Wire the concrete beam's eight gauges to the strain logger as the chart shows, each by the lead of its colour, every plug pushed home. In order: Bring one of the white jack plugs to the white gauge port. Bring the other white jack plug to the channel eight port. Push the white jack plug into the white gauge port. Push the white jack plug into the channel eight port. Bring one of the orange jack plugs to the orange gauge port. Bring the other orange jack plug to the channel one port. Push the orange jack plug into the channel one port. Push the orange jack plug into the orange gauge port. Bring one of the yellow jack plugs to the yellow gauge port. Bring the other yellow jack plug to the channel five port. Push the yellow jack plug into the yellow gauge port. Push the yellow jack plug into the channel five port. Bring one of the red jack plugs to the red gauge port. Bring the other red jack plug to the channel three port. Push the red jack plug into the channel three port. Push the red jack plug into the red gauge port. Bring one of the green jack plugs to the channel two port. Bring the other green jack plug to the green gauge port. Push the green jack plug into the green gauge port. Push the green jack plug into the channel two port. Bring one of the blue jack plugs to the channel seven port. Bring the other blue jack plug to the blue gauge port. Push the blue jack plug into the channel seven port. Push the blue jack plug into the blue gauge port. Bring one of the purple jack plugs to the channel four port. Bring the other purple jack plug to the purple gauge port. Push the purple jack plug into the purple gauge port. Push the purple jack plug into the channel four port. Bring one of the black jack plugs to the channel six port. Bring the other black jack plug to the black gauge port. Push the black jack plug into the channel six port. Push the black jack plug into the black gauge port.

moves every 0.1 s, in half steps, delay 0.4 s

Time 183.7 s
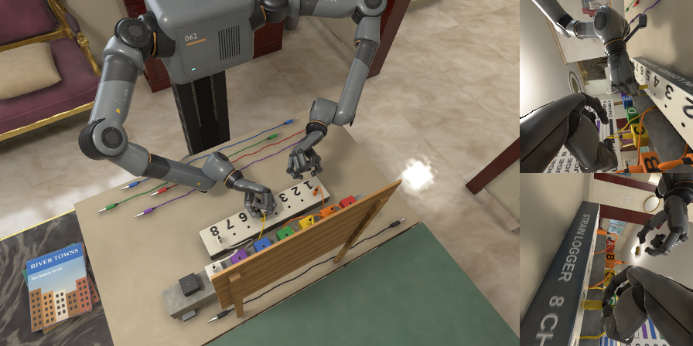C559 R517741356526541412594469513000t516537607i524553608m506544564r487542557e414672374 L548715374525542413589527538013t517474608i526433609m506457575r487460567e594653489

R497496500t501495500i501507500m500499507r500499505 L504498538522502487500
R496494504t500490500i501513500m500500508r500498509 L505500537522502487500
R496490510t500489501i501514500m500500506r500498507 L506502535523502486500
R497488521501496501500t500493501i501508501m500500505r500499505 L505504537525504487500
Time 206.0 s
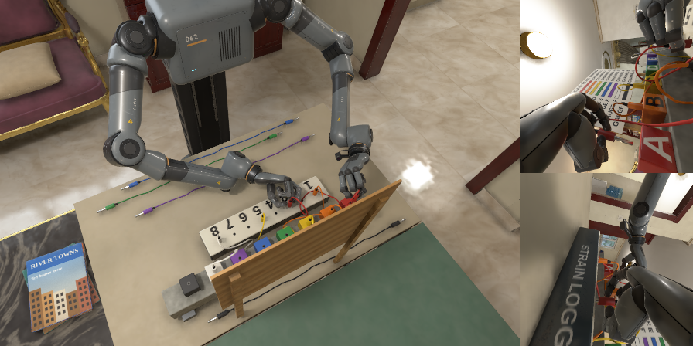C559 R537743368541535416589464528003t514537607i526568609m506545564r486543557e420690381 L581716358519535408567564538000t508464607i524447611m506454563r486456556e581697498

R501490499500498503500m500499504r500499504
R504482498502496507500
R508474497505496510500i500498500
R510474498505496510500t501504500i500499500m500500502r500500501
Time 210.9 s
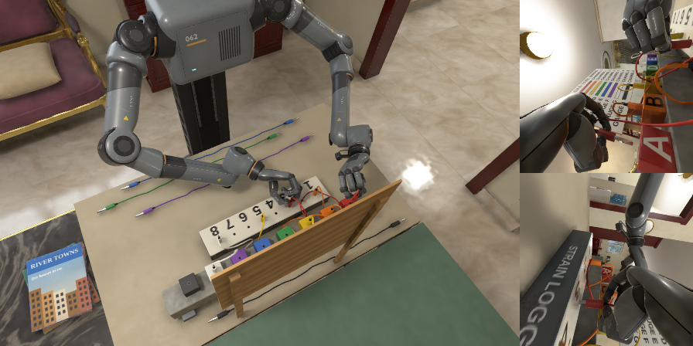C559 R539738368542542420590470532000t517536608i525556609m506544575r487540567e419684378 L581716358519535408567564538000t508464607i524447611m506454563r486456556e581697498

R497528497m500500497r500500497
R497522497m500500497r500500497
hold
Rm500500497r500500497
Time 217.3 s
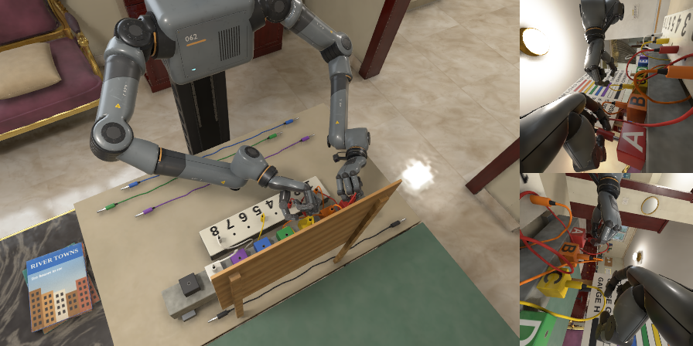C559 R543711342530542414594473520013t517526608i526567609m506544575r487541567e420668373 L581724360518538410566563540000t506463606i524446611m506455563r486457556e581698498

L501488499505508486500t508506501i501492499m500500506r500502506
L503488497505510483500t507501501i500497499m500500506r500502506
L501488496506510481500t505498501i500501500m500500506r500501505
L501488499506510481500t503498500r500500504
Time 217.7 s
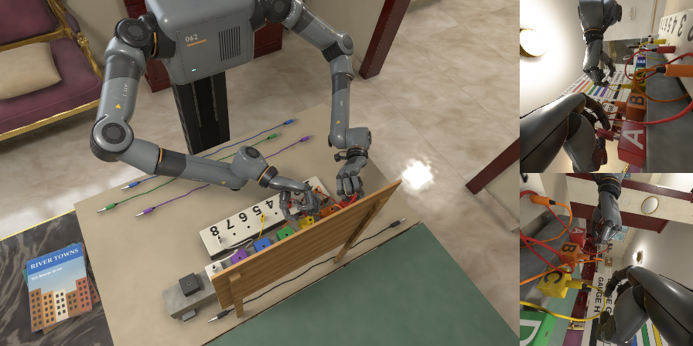C559 R543711342530542414594473520013t517526608i526567609m506544575r487541567e420668373 L582723360519539410569560540001t507467606i525443610m506455564r486458557e582696498

L501488499505510483500i500501500
L501488499505510483500m500500501
L501488499506510481500t501499500i500503500
L503488497506508484500t500497500i499505500
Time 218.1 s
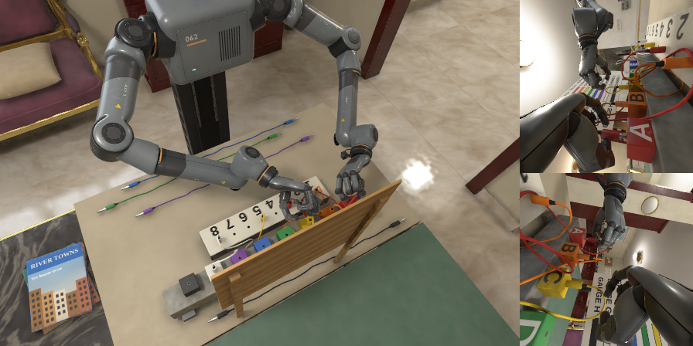C559 R543711342530542414594473520013t517526608i526567609m506544575r487541567e420668373 L582720359518540410580548537009t516471608i526436609m506456573r487460565e587687495

L501492496503506487500t500497500i499505500
L499496499502504491500t500497500i500505500
Lt500497500i499505500
Lt500497500i499505500
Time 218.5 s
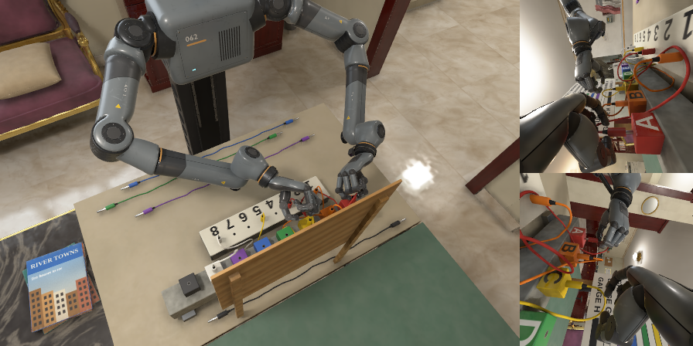C559 R543711342530542414594473520013t517526608i526567609m506544575r487541567e420668373 L582718359517541410587536533007t517470608i525437609m506456575r487460566e590681493

Lt500497500i500506500
L500500500t500496500i500506499
L500502500t500500499i500502499
L500506500t501496498i500504497m500500499r500500499
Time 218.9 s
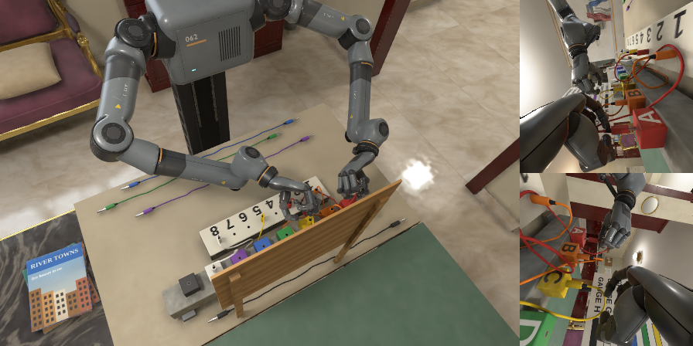C559 R543711342530542414594473520013t517526608i526567609m506544575r487541567e420668373 L582717358517542411590530531000t517466608i525445609m506456575r487460566e591678492

L500510500t501494497i500507496m500500497r500500497
L501516501t501493497i499507496
L501524501m500500497r500500497
L503530500m500500497r500500497
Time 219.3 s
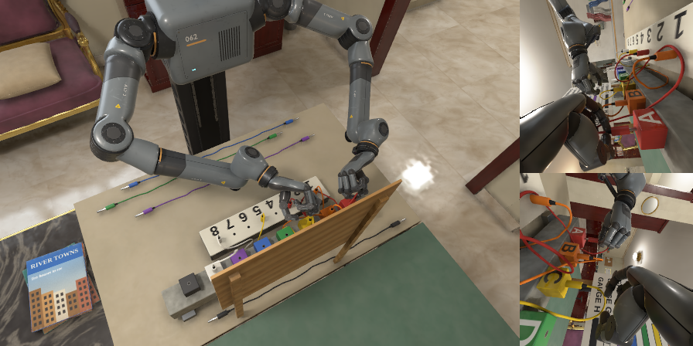C559 R543711342530542414594473520013t517526608i526567609m506544575r487541567e420668373 L582717358517542411590530531000t517465608i524447610m506456575r487460566e591678492

L503534500m500500497r500500497
L504536501m500500497r500500497
L504528498
L503520500m500500497r500499497
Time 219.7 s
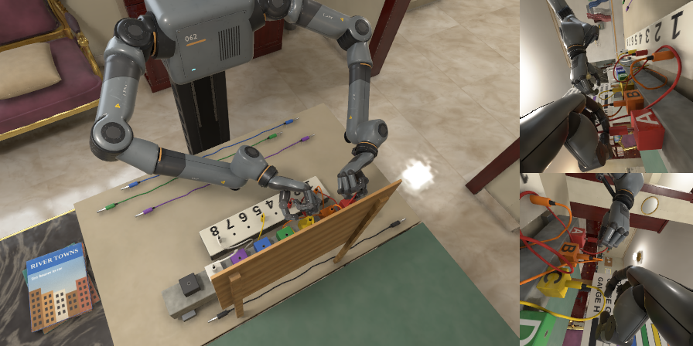C559 R543711342530542414594473520013t517526608i526567609m506544575r487541567e420668373 L582718358517541410590530531000t515463606i524448609m506456571r487460563e590679492

L504520501503500500500
Lm500500497r500499498
hold
R501502499
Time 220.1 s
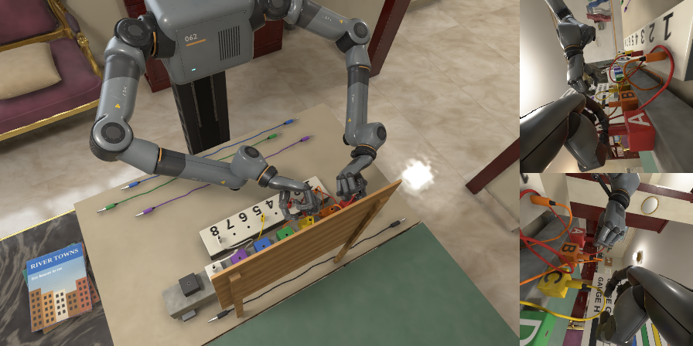C559 R543711342530542414594473520013t517526608i526567609m506544575r487541567e420668373 L582721358517541410590530531000t515463606i524448609m506456568r487460560e590681491

R492498501500498503500 L504518501m500499499r500499499
R480494504502494504500 L504514501
R465492509503490508500 L504510501
R450492512504486511500 L503504500
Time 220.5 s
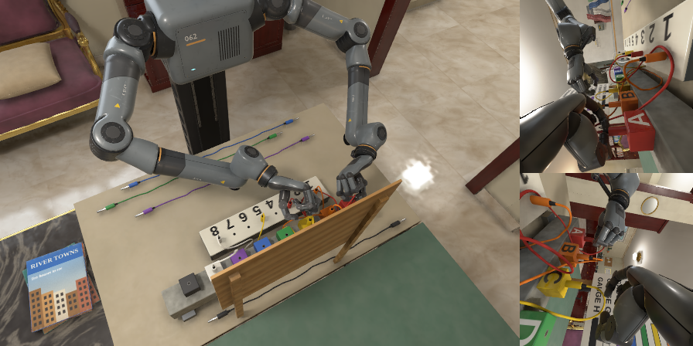C559 R543711342530542414594473520013t517526608i526567609m506544575r487541567e420668373 L582721358516542410590530530000t515463606i524448609m506456564r487458557e590680491

R437492514504480514500 L503500503t503499500i500502498m500501502r500501502
R430496516505476518500e426448514 L502496504t502505501i501493500m500500506r500501505
R427502516507476519500 L499494510t501510501i501487500m500501510r500502509
R429506514506474521500 L496490520500502500500t501510501i501487500m500500509r500501508
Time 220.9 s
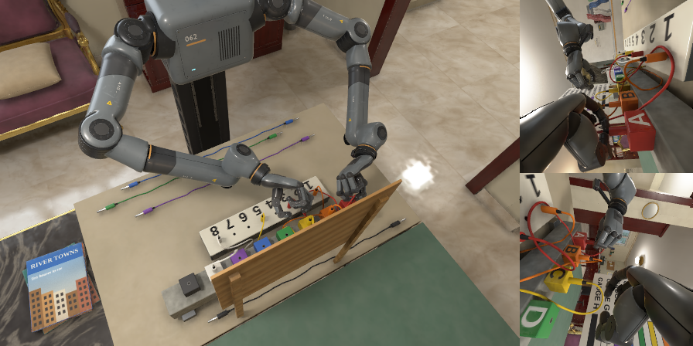C559 R535709344534545417594478526013t517526608i526567609m506544575r487541567e411663373 L582721358516542411590530531000t515463606i524448609m506455564r486457556e590680491

R429510514507474522500 L491486537504506498500
R430510513507474522500 L486484552508512497500i500497500m500500502r500500502
R430512513506474524500 L481484561514518496500
R428514511506476524500 L477486562520522496500
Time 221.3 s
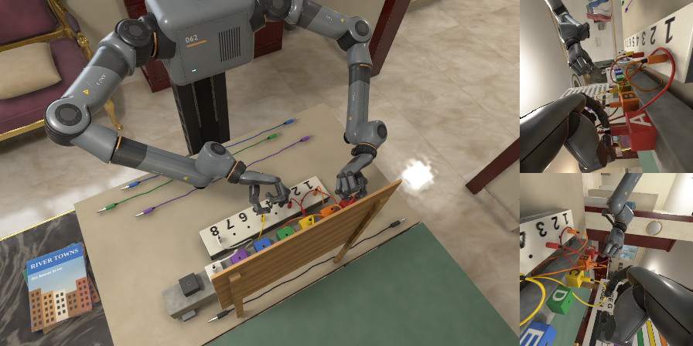C559 R520710348541553426590490543013t517526608i526567609m506544575r487541567e395654377 L582720360516543411590530531009t517472607i525436609m506456573r487460565e591679493

R428514511506476524500 L475488558524524494500
R428516511506476524500 L473492554525526493500
R426516512504476525500 L472496550524528491500
R426518512506478527500 L469500547524530491500
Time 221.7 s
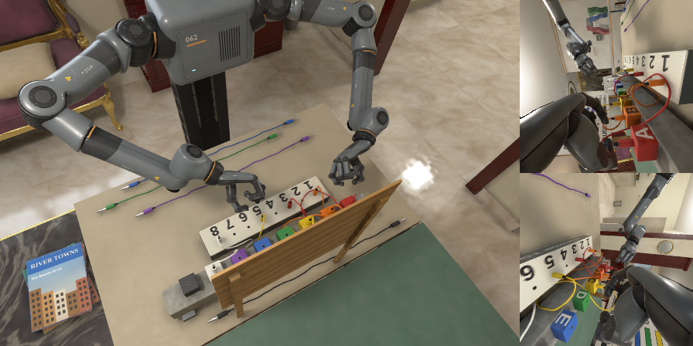C559 R504712351544562436581503559013t517526608i526567609m506544575r487541567e384646384 L577717373507551414594524522013t518474608i526433609m506456575r487460567e594666500

R427518513506478527500 L467502546526528491500
R427518513506478527500 L466502547528528490500
R427518513504478525500 L463504548526528489500
R424520513504478525500 L460506545525526487500
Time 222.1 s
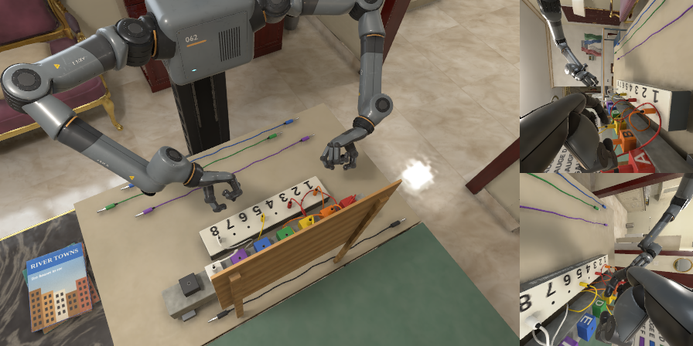C559 R488716354543572446568514572013t517526608i526567609m506544575r487541567e378640389 L570716385495565424599515506013t518474608i526433609m506456575r487460567e594654501

R424522513505480528500 L459508544525526487500e499474480
R426522514506480529500 L457510545525526487500
R424522513506480529500 L457512545525526484500
R423524515506480529500 L455516545525526484500
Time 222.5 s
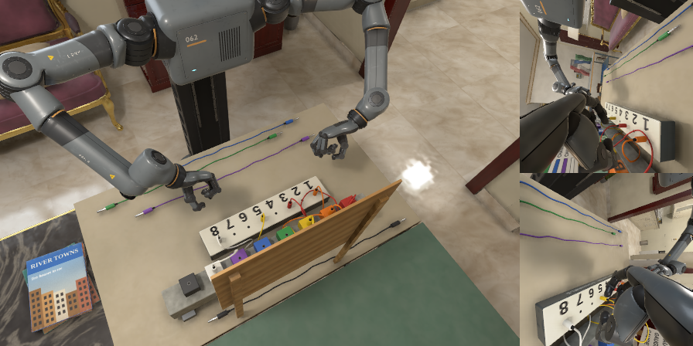C559 R474720357538580453553522582013t517526608i526567609m506544575r487541567e375638393 L563718394488577437599508491013t518474608i526433609m506456575r487460567e594649500

R423526515506482529500 L453518544525524484500
R422528516506482529500 L452518545526524483500
R422528516506482529500 L449520546524522482500
R422528516506484529500 L450524544524520482500
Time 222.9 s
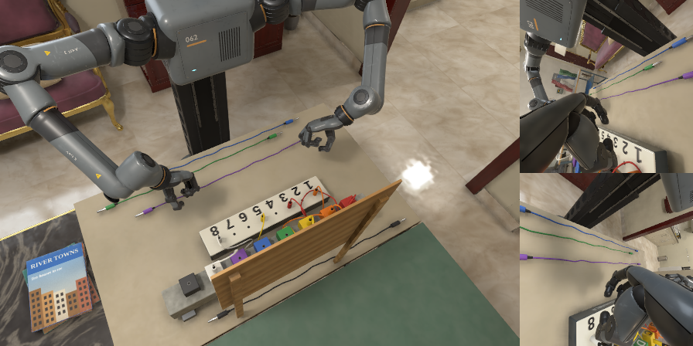C559 R455725361526589462533529590013t517526608i526567609m506544575r487541567e372636397 L553721406487589457596499471013t518474608i526433609m506456575r487460567e594644495

R422530516506484532500 L449526546526520480500
R423532517506484532500 L449530546526520480500
R423534517508486531500 L450532544526518480500
R422536519509488532500 L449536546526516480500
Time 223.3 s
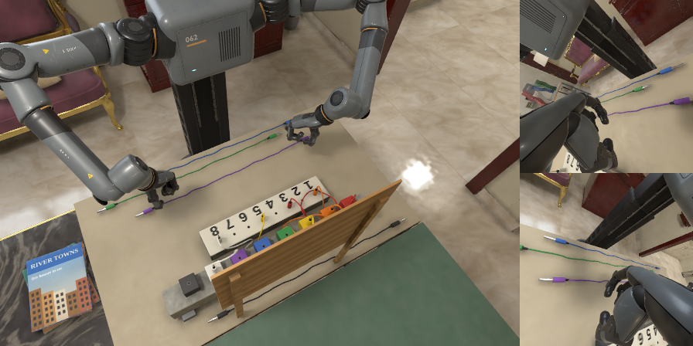C559 R438731364511594468514530594013t517526608i526567609m506544575r487541567e370636399 L542726417495597475589493455013t518474608i526433609m506456575r487460567e594643487

R423540520509488532500 L449540546527514479500e474510415
R425542522509488532500 L452546543527514479500
R428548521510488531500 L456554541527512479500
R436550521512488529500 L459560541527510479500
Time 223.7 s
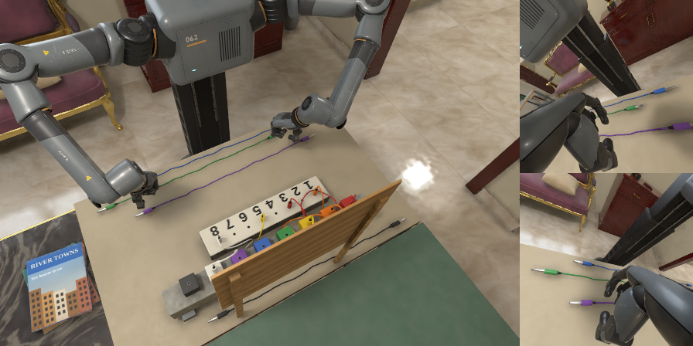C559 R420738368493596473497527596013t517526608i526567609m506544575r487541567e370637399 L532734427508599494580490441013t518474608i526433609m506456575r487460567e591644474

R447548520510490528500e525520469 L468558536523508480500
R456544520509494524500e528520469 L475556531520506483500
R471532514507496517500 L483544522515502489500
R482522511504496511500 L490530515508502494500
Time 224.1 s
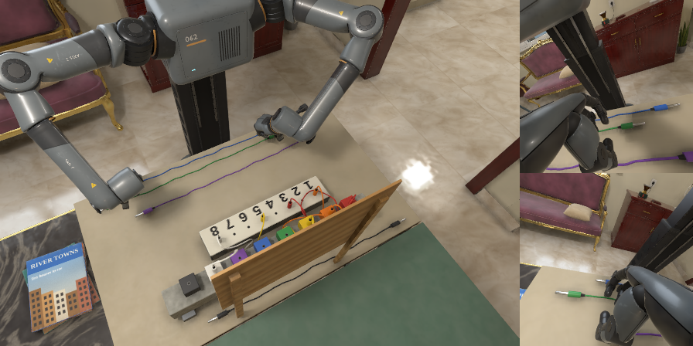C559 R404749373474594479483517597013t517526608i526567609m506544575r487541567e373641394 L522745437525596513573490432013t518474608i526433609m506456575r487460567e583650454

L496514507503502497500
R497502503501500501500
hold
hold
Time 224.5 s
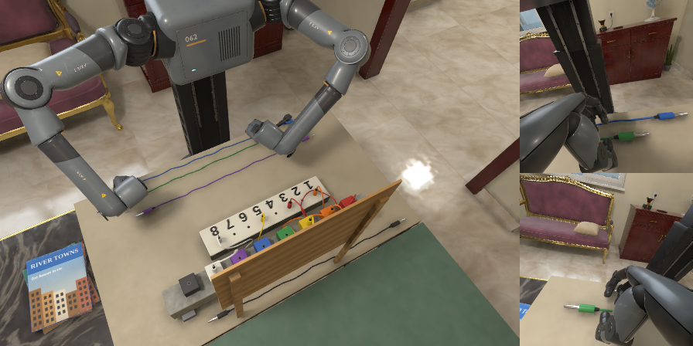C559 R396756376462591482477510597013t517526608i526567609m506544575r487541567e377644390 L519754442534591523570491429013t518474608i526433609m506456575r487460567e576657446

hold
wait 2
L501498501
hold
hold
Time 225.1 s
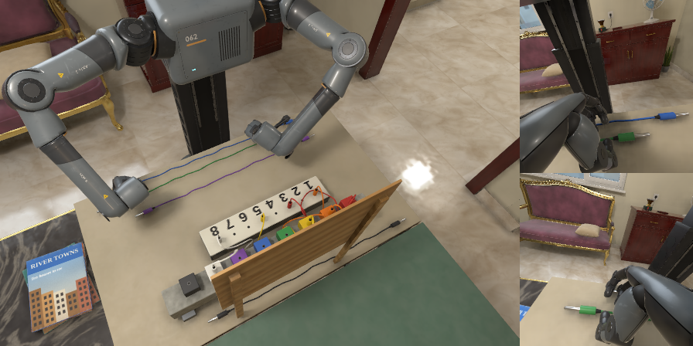C559 R396756377461590482476509597013t517526608i526567609m506544575r487541567e378645389 L519755443535591523569491429013t518474608i526433609m506456575r487460567e575659445

hold
R494504498 L506504505
R487510494500498500500 L513510509
R480516490 L522516511
R478520489 L526520513500502500500
R482522490 L520522510
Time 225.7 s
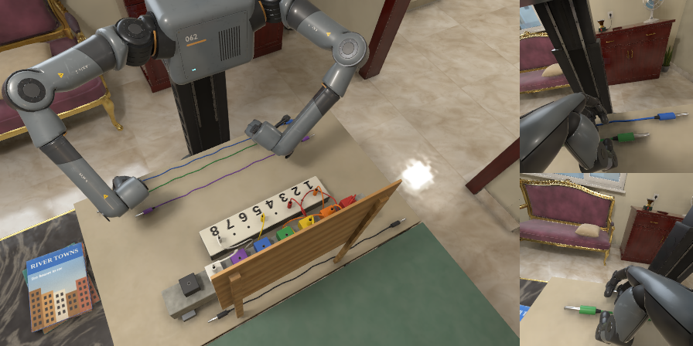C559 R396756377461590482476509597013t517526608i526567609m506544575r487541567e378645389 L519755443535591523569491429013t518474608i526433609m506456575r487460567e575658445

R490520494 L512520508
R496516496 L504516504
R500510500 L500510500
R500504500
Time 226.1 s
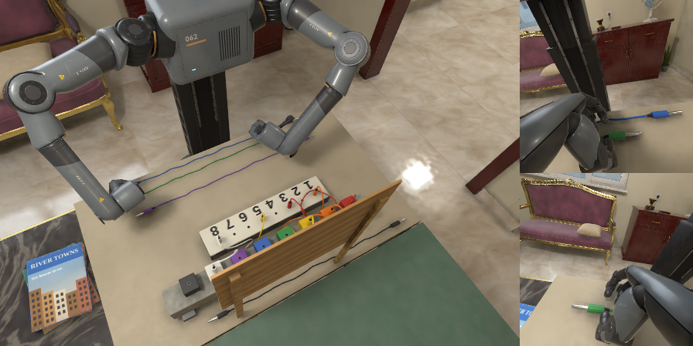C559 R391760374461591482476508597013t517526608i526567609m506544575r487541567e378647388 L524759446535591523569491428013t518474608i526433609m506456575r487460567e577660448

hold
L500500500
Rt500503500i500498500 Lt500497500i500503500
Rt500505500i500495500 Lt500495500i500505500
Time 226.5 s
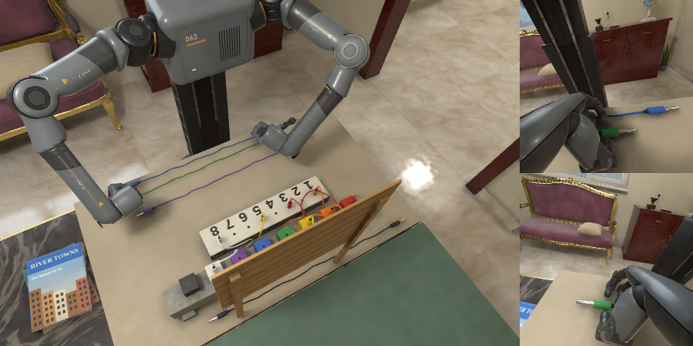C559 R390763374461591482476508597013t517526608i526567609m506544575r487541567e379649388 L525762446536591523569491428013t518474608i526433609m506456575r487460567e577661448

Li500505500
Ri500495500 Li500505500
Ri500495500 Li500505500
Rt500501500i500495500 Lt500499500i500505500
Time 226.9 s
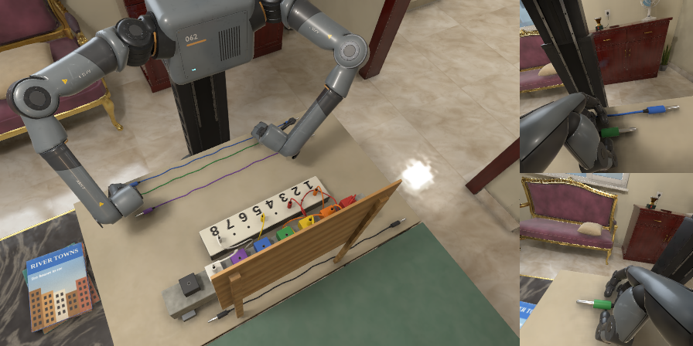C559 R390763373461591482476509597011t517528608i526566609m506544575r487541567e379649388 L525762446536591523569491428011t518473608i526435609m506456575r487460567e577661448

Rt500502500i500495500 Lt500498500i500505500
Rt500501500i500501500 Lt500499500i500501500
Rt500502499i500498499m500500499 Lt500499498i500502498m500500499
Rt500504498i499495498m500500497r500500497 Lt501496498i500504497m500500497r500500498
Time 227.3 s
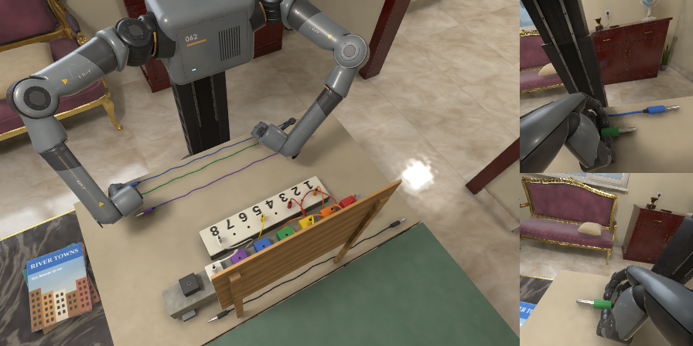C559 R390763373461591482476509597004t518531608i525559609m506544575r487541567e379649388 L525762446536591523569491428004t518469608i525441609m506456575r487460567e577661448

Rt500505497i499493497 Lt501494497i500506496r500500497
Rt501503499i500496499m500500497r500500497 Lt501494498i500506497m500500497
Rt501503499m500500497r500500497 Lm500500497r500500497
Rm500500497r500500497 Lt501494498m500500497r500500497
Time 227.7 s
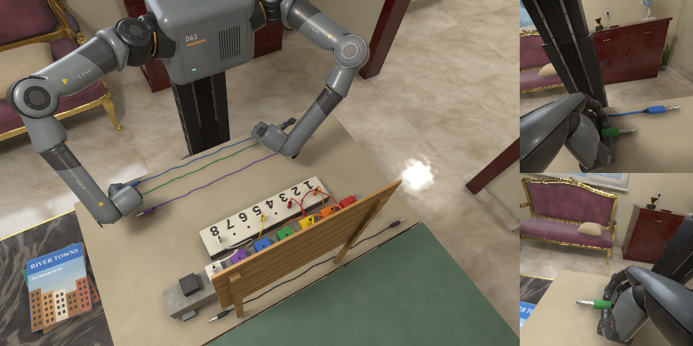C559 R390763373461591482476509597002t517532608i525558609m506544574r487541567e379649388 L525762446536591523569491428003t517469607i525443609m506456574r487460567e577661448

Rm500500497r500500497 Li500506498m500500497
Rt501504499i500496498r500501498 Lt501492497i499508496m500500497r500500497
R500496500t501508497i499492496 L500496500t503484492i499514491m500500497
R501490501t502512495i499489494m500500498r500501499 L500492500t504476487i498521485m500500497r500499498
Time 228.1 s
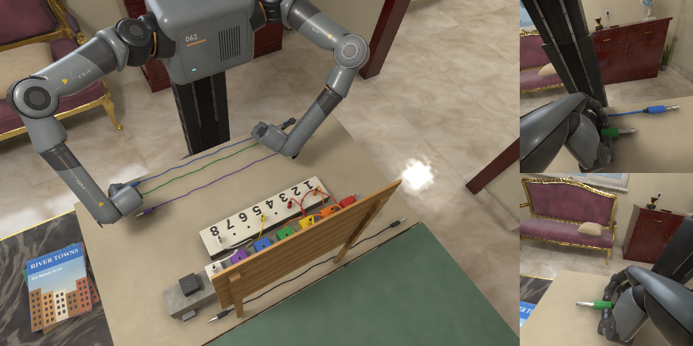C559 R390763374461591482476509597002t517532607i525557609m506544570r487541562e379649388 L525762446536591523569491428002t517468607i525444608m506456570r487460563e577661448

R507478501497500500500t502512495m500500497r500501498 L500480497500498503500i499521484r500499498
R514466499i499489494 L500466494499496504500t505480490i499519487m500499498r500499498
R525448498494504498500t503512495m500501498r500501498 L499452489498494509500t506485493i499515490m500500497r500499497
R535434496490508496500m500501498 L502442483498488511500t506489495i499511493m500499497
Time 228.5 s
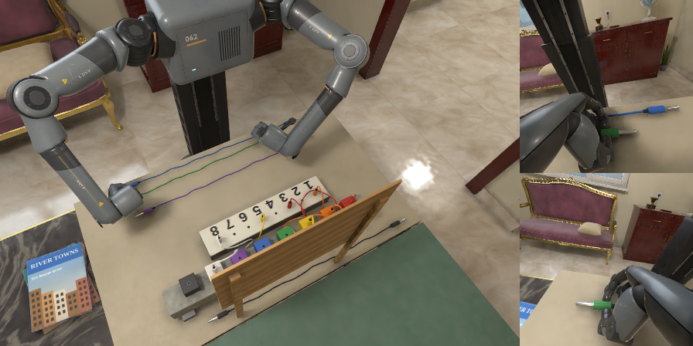C559 R390763373461591482476509597001t517532608i525556609m506544568r487541560e379648388 L525762446535591523569491428001t516468607i525445608m506456567r487459560e577661448

R548428494484510494500t503513494i499488493r500500499 L503438479497484516500r500499499
R556428494480514493500t504516492i499486491 L506440476496480520500t505488495i499512493m500499500
R562430491477516490500t504518491i499484489 L510446471493476523500t505485493i499514491
R566434489474516487500t505520489i499482487 L511452470491474522500t506483491i499516489m500500501
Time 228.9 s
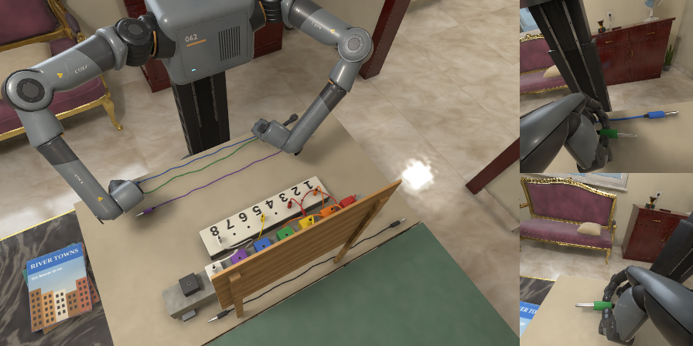C559 R394754373462590479478513597001t516533608i525555609m506545565r486543558e375642392 L524753444530593523572494431000t514466607i525445609m506456563r487458556e582655453

R570438484472518483500i499483488r500500499 L512454468491472519500t506480490i498518487
R570442484475516480500t505515493i499486491m500500499 L512456465493470517500t507478488i499520485
R571444483476514479500t505511495i499490493r500501499 L513458464491470516500t507476486i498521483
R574446483476514476500 L515458462488470513500
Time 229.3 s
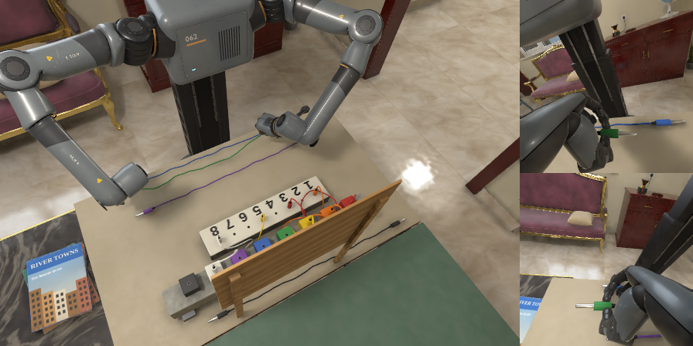C559 R407738371466588469489530595000t515534607i525555609m506545564r486543557e371636398 L525741438512597522582503444000t515467607i525445609m506455563r486457556e588650465

R575448481477512474500 L515460459487468512500
R578450481477510472500 L515462459486468509500t508481489i499519486
R577452480478510470500t505514493i499487492 L516464461486468506500t508481490i499518487
R575454478483510468500t505516492i499485490m500500501 L516466458485468505500t508482490
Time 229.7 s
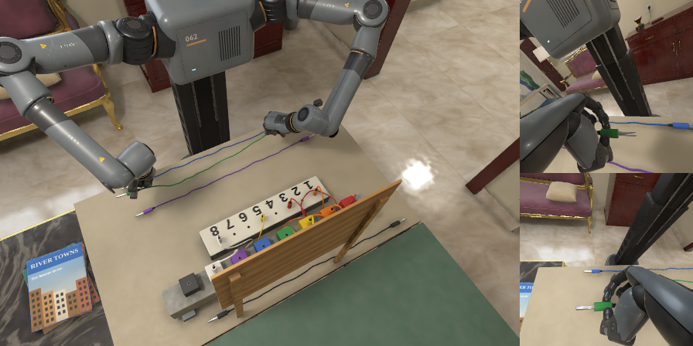C559 R421726367473586456504546589000t515534607i525555609m506545563r486543556e369634401 L527732431497598517591510460000t514466607i525445609m506455563r486457556e591648473

R575456478484508467500t506518490i499483488r500499501 L516468458483468504500t507486493i499514490m500500499r500499499
R575458478485508465500t506521488i499481486 L516470458483468501500t506490495i499511493
R572462479488508465500t507523487i499479485 L515472459482470500500t506488495i499512492
R572464479488508465500t507523486i498479483 L514474457480470498500t505489495i499511493m500500501r500500501
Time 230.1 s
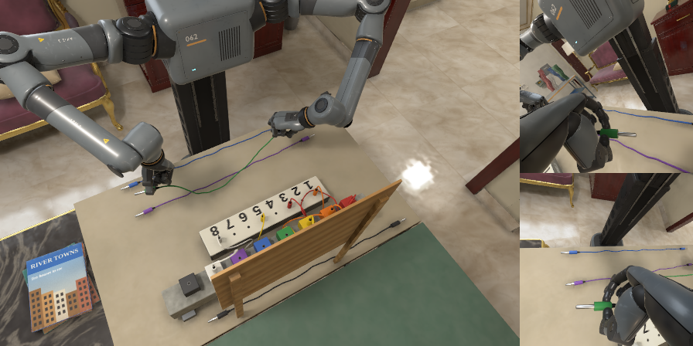C559 R441714362488581443525558577000t515534607i525555609m506545563r486544556e369632402 L530722421486599503598514485000t514466607i525445609m506455563r486457556e594645485

R571468477489508464500 L516478458479470497500t505488495
R570470479491506462500e508494494 L515480459479472497500e499486523
R568472477492506464500 L515484459477472496500t505486493i499513491r500501500
R568472477493508462500 L513486458476472494500t505484492i499514490
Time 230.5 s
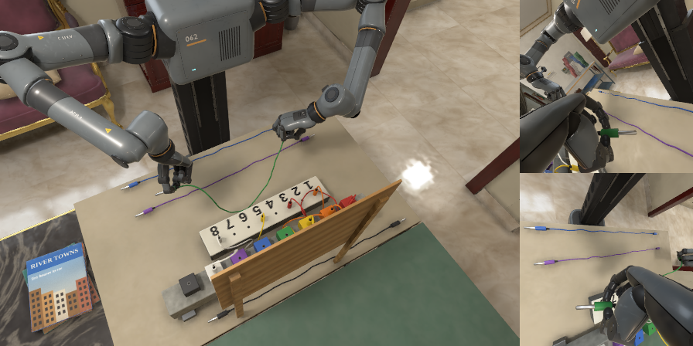C559 R458705357503576435545557569000t514534607i525555609m506545564r486543557e371631400 L534716411487598486599514506001t516467608i525445609m506455562r486456555e594643492

R565478478495508463500 L513490461476474494500t505482491i499516488
R565480478496508462500 L513492461476474494500t506480489i499518486
R562484478498508463500 L513496461474476493500t506478487i499520484
R562486478499508465500 L513500461474476490500t507476485i499522482
